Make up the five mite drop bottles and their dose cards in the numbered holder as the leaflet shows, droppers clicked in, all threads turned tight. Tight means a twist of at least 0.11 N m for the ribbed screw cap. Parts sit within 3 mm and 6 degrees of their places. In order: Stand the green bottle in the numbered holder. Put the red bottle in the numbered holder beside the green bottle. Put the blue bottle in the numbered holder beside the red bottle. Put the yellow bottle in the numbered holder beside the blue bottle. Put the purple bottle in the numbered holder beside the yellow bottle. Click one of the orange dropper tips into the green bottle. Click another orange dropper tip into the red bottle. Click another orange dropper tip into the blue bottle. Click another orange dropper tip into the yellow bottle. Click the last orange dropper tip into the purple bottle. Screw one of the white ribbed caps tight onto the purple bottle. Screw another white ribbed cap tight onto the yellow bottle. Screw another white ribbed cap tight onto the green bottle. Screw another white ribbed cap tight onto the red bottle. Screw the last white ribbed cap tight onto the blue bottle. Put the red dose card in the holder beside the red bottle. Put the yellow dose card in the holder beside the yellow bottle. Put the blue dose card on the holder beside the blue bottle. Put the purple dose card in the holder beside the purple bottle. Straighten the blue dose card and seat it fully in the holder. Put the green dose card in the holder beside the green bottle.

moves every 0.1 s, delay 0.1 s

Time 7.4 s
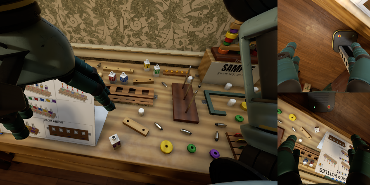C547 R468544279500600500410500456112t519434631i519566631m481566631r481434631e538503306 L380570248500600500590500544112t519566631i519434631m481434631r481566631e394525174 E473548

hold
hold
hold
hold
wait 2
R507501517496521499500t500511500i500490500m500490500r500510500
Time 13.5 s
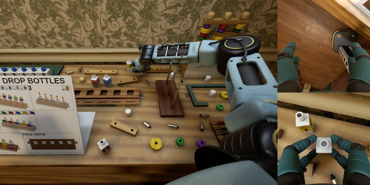C547 R503614407482577562596500528027t519479630i519522631m481522631r481479631e572549329 L379570240500600500587500550112t519566631i519434631m481434631r481566631e398525167 E470548

R459444476500475500500e500481498
R442448467500470500500e490481501
R430456461500467500500e480483504
R424466457500467500500e472487506
R421473456500466500500e466491507
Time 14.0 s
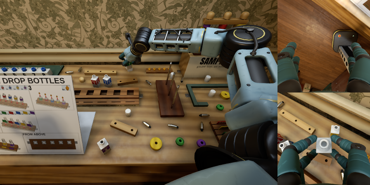C547 R482595395462577551580500560027t519479630i519522631m481522631r481479631e569542329 L379570241500600500587500550112t519566631i519434631m481434631r481566631e398525167 E470548

R419480454500466501500e458495508
R418486454500466501500e453499507
R417494453500466501500
R417500454500466501500
R418510454500465501500
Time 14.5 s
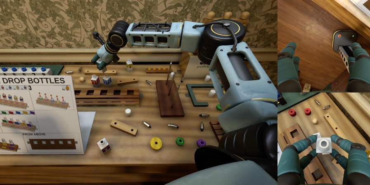C547 R450590378444577530546499589027t519479630i519522631m481522631r481479631e551542332 L379570240500600500587500550112t519566631i519434631m481434631r481566631e398525167 E470548

R421519456500464501500
R434533463500466501500
R450542472500470502500
R470536482500480502500
R486523490500489502500
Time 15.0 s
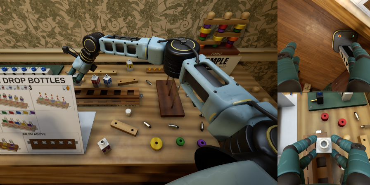C547 R425602365436577503505500600027t519479630i519522631m481522631r481479631e530555330 L379570240500600500587500550112t519566631i519434631m481434631r481566631e399525167 E470548

hold
hold
hold
hold
hold
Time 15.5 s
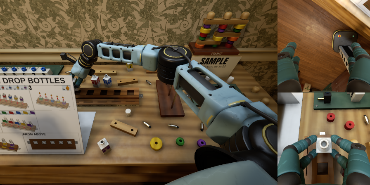C547 R423604364435576501501500600027t519479630i519522631m481522631r481479631e528557329 L379570240500600500587500550112t519566631i519434631m481434631r481566631e398525167 E470548

hold
R502499500
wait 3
R499507497500499500500e495500498
R497515494500497499500
R497520494
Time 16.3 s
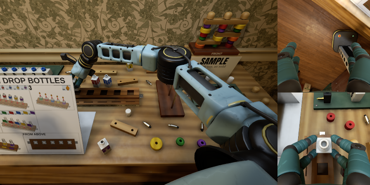C547 R423606363436576500500500600027t519479630i519522631m481522631r481479631e527557329 L379570240500600500587500550112t519566631i519434631m481434631r481566631e398525167 E470548

R498522496
R500522498
R501521499
R502516499
R502511499
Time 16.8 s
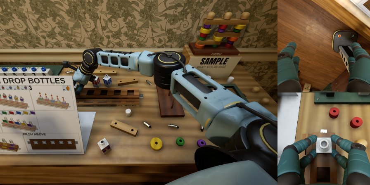C547 R422615363436577499499500600027t519479630i519522631m481522631r481479631e525561328 L379570240500600500587500550112t519566631i519434631m481434631r481566631e398525167 E470548

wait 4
Rt500507498i500488496m500488496r500511496
Rt500502499i500496499m500496499r500504499
R501499499t500499500i500501500m500501500r500499500
Rt500497500i500503500m500503500r500497500
Rt500495500i500505500m500505500r500495500
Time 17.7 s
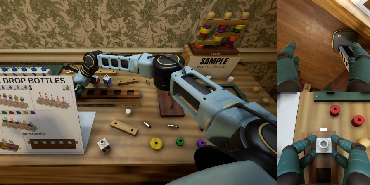C547 R422616363436577499499500600029t519477630i519523631m481523631r481477631e525562328 L379570241500600500587500550112t519566631i519434631m481434631r481566631e398525167 E470548

Rt500494500i500506500m500506500r500494500
hold
Ri500502500
R502497500m500501500
R502484500
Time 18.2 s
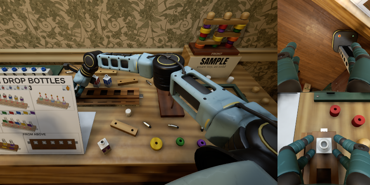C547 R422616362436577499499500600041t519471630i519529631m481529631r481471631e525562328 L379570240500600500587500550112t519566631i519434631m481434631r481566631e398525167 E470548

R504470502t500498500i500502500m500502500r500498500
R516458513500503500500
R530454526500506501500
R545461541500509501500e532481511 Le499500502
R552473549500510501500e534487509
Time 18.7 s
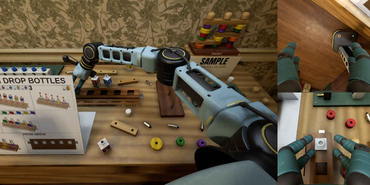C547 R427604367436577502502500600045t519469630i519530631m481531631r481470631e532556331 L379570240500600500587500550112t519566631i519434631m481434631r481566631e399525167 E470548

R551491548500509500500e528495506
R543504541500508500500
R529509527500506500500
R517507514
hold
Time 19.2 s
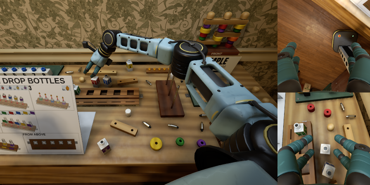C547 R443601383436576509513500599045t519469630i519530631m481531631r481470631e540555332 L379570240500600500587500550112t519566631i519434631m481434631r481566631e398525167 E470548

hold
hold
hold
R498509496500504500500
R495519494499507500500
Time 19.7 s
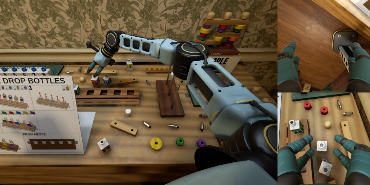C547 R444602384436576510515500599045t519469630i519530631m481531631r481470631e541555332 L379570240500600500587500550112t519566631i519434631m481434631r481566631e398525167 E470548

R495530493
R498536496500504500500
R500534497
R501529499t500504500i500495500m500495500r500504500
R501520499
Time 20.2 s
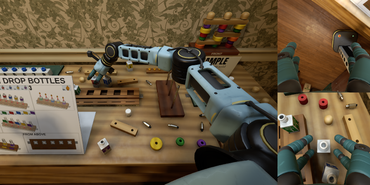C547 R443615382437577513520500598044t519470630i519530631m481530631r481470631e540560332 L379570240500600500587500550112t519566631i519434631m481434631r481566631e398525167 E470548

R501512499t500504500r500504500
Rt500504500i500495500m500495500r500504500
Rt500504500i500495500m500495500r500504500
Rt500504500r500504500
Rt500504500i500495500m500496500r500504500
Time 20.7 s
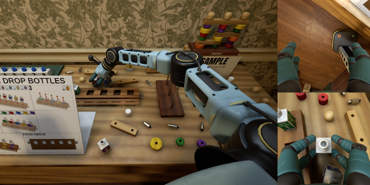C547 R443618382437577513520500598030t519477631i519523631m481523631r481476631e539562332 L379570240500600500587500550112t519566631i519434631m481434631r481566631e398525167 E470548

Rt500499500i500501500m500496500r500504500
Rt500501500i500497499m500497499r500503499
R501498499t500505498i500490497m500491497r500509497
R501485497500499500500t500510497i500484495m500485495r500515495
R500471492500497500500t500510497i500484495m500484495r500516495e505484502
R498460475500492500500e512478503
R495459457500487500500e515477503
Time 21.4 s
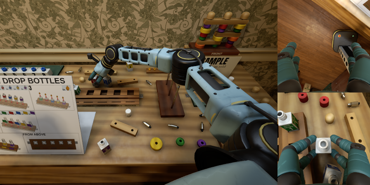C547 R442611380437577512518500598027t519478630i519521631m481521631r481478630e541558332 L379570240500600500587500550112t519566631i519434631m481434631r481566631e398525167 E470548

R494474447500484500500
R494490447499484500500
R496501462499488500500
R498503478
hold
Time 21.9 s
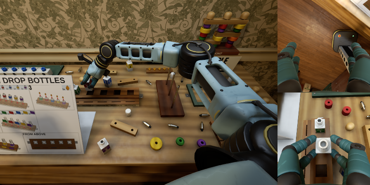C547 R440606364436577501501500600027t519478630i519521631m481521631r481478630e545555333 L379570240500600500587500550112t519566631i519434631m481434631r481566631e398525167 E470548

R501500496
hold
hold
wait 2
R501503499500499500500
R501507499500499499500
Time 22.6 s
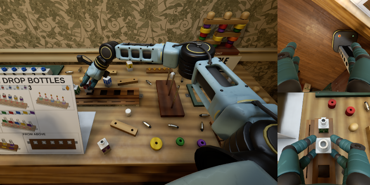C547 R439606363436577499499500600027t519478630i519521631m481521631r481478630e545555333 L379570240500600500587500550112t519566631i519434631m481434631r481566631e398525167 E470548

R501513499
R501518499
R501521499
R501520499
R501516499
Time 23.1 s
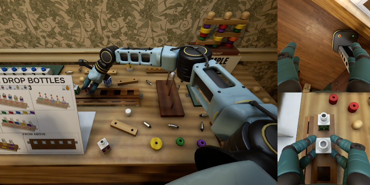C547 R439613363437577499499500600027t519478630i519521631m481521631r481478630e544559332 L379570240500600500587500550112t519566631i519434631m481434631r481566631e398525167 E470548

R501510499
hold
hold
hold
hold
Rt500505499i500492498m500492498r500508498
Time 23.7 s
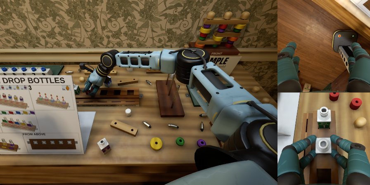C547 R439616363437577499499500600027t519478630i519521631m481521631r481478631e543560332 L379570240500600500587500550112t519566631i519434631m481434631r481566631e398525167 E470548

Rt500499500i500501500m500499500r500499500
R501499500t500498500i500502500m500502500r500498500
Rt500496500i500504500m500504500r500496500
Rt500496500i500504500m500504500r500496500
hold
Ri500504500m500504500
Rr500498500
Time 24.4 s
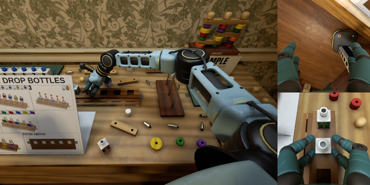C547 R439616363437577499499500600038t519472630i519527631m481527631r481473631e543560332 L379570240500600500587500550112t519566631i519434631m481434631r481566631e398525167 E470548

R502497499t500499500
R502485499t500499501
R503471501500502500500t500497501i500503500m500503500r500497500
R513459511500509500500e513475503
R525455523500518500500
R540462537500525501500
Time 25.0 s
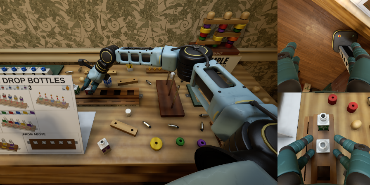C547 R441607364437578502503500600044t519470631i519530631m481530631r481470631e547554333 L379570240500600500587500550112t519566631i519434631m481434631r481566631e398525167 E470548

R548473544500529501500
R547490544500529501500
R540503537500527501500
R527508525501519500500
hold
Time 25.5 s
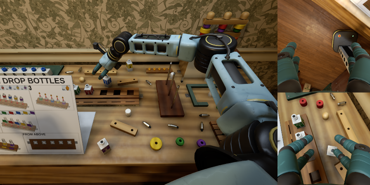C547 R457601380441577524539501592045t519469631i519531631m481531631r481469631e558549332 L379570240500600500587500550112t519566631i519434631m481434631r481566631e398525167 E470548

hold
hold
hold
hold
R500509499500503501500e495499501
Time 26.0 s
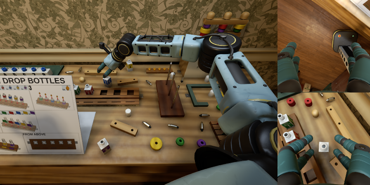C547 R459602382443577529544500590045t519469631i519531631m481531631r481469631e559549332 L379570240500600500587500550112t519566631i519434631m481434631r481566631e398525167 E470548

R499520500500505501500
R499531500
R500536500500503500500
R501534499
R501529499t500505500i500495500m500495500r500504500
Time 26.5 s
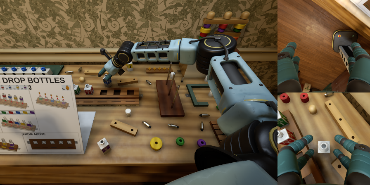C547 R459612383444577531548500587045t519469631i519531631m481531631r481469631e557552333 L379570240500600500587500550112t519566631i519434631m481434631r481566631e398525167 E470548

R501520499
R501512499t500505500m500495500r500504500
Rt500506500i500495500m500495500r500504500
Rt500506500i500495500m500495500r500504500
Rt500506500m500495500r500504500
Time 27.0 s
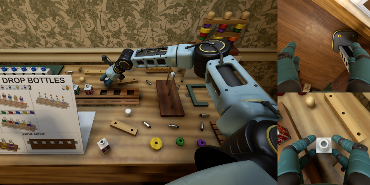C547 R459617383444577531549500587030t519478631i519524631m481524631r481474631e556554333 L379570240500600500587500550112t519566631i519434631m481434631r481566631e398525167 E470548

Rt500501499i500495500m500495500r500504500
Rt500500499i500501500m500501500r500504500
Ri500501500m500501500r500501501
R501497499t500506499i500494498m500493498r500505499
R501485497500497500500t500510498i500486496m500485496r500510497
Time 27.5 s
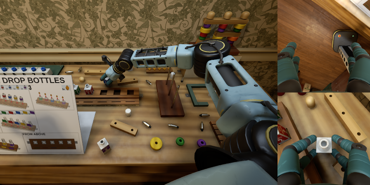C547 R459617383444577531549500587030t519478631i519524631m481523631r481477631e556554333 L379570240500600500587500550112t519566631i519434631m481434631r481566631e398525167 E470548

R501471493500492500500t500513496i500481494m500481493r500515494
R499460475500480500500m500483494
R498459457500468500500r500515495e518492497
R497473446500460501500e514499498
R497490447499460501500
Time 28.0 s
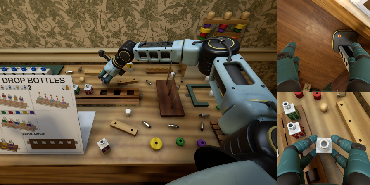C547 R458606373438577516524499597026t519480631i519522631m481521631r481478630e561551332 L379570240500600500587500550112t519566631i519434631m481434631r481566631e398525167 E470548

R498501461499470501500
R499503478499482501500
hold
hold
hold
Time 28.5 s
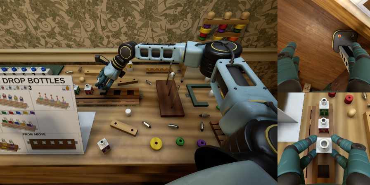C547 R457606362435576498498500600026t519480631i519522631m481521631r481478630e562554332 L379570240500600500587500550112t519566631i519434631m481434631r481566631e398525167 E470548

hold
R501504499500499499500
R500509499501498499500
R500515499
R501519499
R501520499
